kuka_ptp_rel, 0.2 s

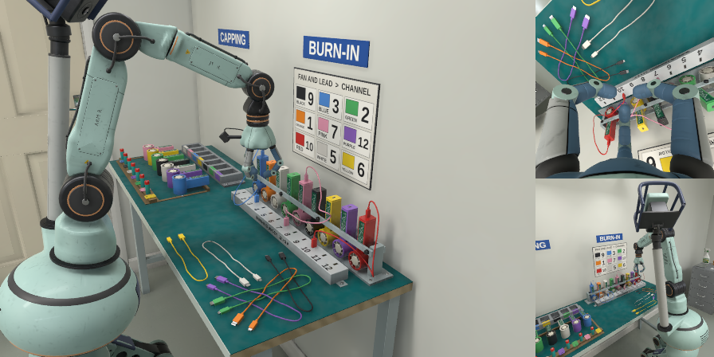R joints 12 2 105 2 63 -43, 393 -81 254, -1 0 -100, 86 51 -1, 26, tips 0 -21 133, 18 10 133, -18 11 133. Torso joints 208. Base. Camera -117 -1060 683, 45 81 -37, 87 -49 -1

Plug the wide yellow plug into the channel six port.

PTP_REL {A1 -0.11, A2 -0.06, A3 0.06, A4 -0.06, A5 -0.02, A6 0.14}
GRIP(26.3)
SET_base({forward -10.2, left 23.9, turn_left 0.06})
